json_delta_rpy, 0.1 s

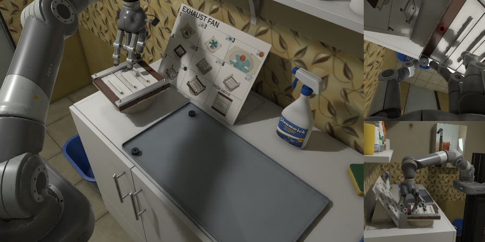R 706 360 136, -3 -1 -100, -97 -25 3, 23, tips 0 -24 176, 30 96 176, 0 22 178, -30 94 176. Camera 26 -464 809, 53 47 -71, 65 -76 -2

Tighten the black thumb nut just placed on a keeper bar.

{"arm": {"position": {"x": 0.0, "y": 0.2, "z": 0.7}, "rotation": {"roll": 0.1, "pitch": 0.0, "yaw": 7.1}, "grip": 0.22, "thumb": {"thumb_x": 0.0, "thumb_y": -1.6, "thumb_z": 0.0}, "index": {"index_x": 0.0, "index_y": 8.2, "index_z": -4.6}, "middle": {"middle_x": 0.0, "middle_y": 1.5, "middle_z": -0.1}, "ring": {"ring_x": 0.0, "ring_y": 7.5, "ring_z": -4.0}}}
